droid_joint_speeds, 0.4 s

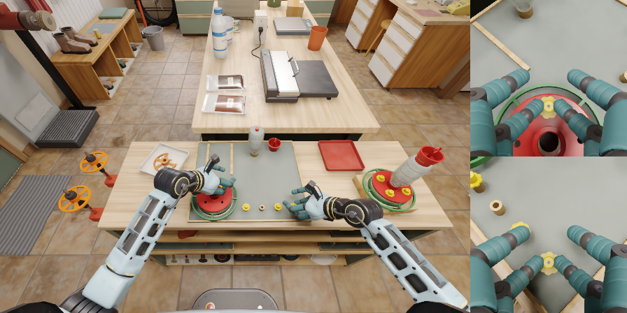R joints -18 38 -10 112 -124 48 -128, 417 -196 51, 46 50 -73, 74 -67 1, 36, tips 19 -26 131, 19 26 131, -19 13 132, -19 -12 132. L joints 1 11 -23 106 -151 61 -116, 481 35 94, 47 -53 -71, -75 -67 0, 36, tips 19 26 131, 19 -26 131, -19 -12 132, -19 13 132. Torso joints 793. Base. Head 0 53. Camera 126 -1 685, 61 0 -80, 0 -100 0

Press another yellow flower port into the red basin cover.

[0.00, 0.00, 0.00, 0.00, 0.00, 0.00, 0.00, 0.68, 0.000, 0.000, 0.000, 0.000, 0.000, 0.000, 0.000, 0.000, 0.000, 0.000, 0.000, 0.000, 0.00, 0.01, -0.02, -0.13, 0.04, -0.11, -0.05, 0.68, 0.000, 0.000, 0.000, 0.000, 0.000, 0.000, 0.000, 0.000, 0.000, 0.000, 0.000, 0.000, 0.000, 0.000, 0.000, 0.000, 0.00, 0.00]
